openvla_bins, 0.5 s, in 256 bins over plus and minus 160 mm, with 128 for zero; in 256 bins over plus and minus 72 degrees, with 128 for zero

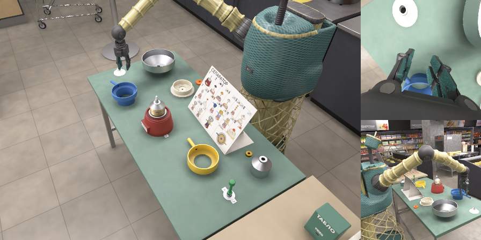R -366 -355 1833, 0 71 71, 99 12 -12, 42. Base. Camera 1192, 0 -70 -71

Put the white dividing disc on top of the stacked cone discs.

83 95 203 128 128 128 95 128 128 128
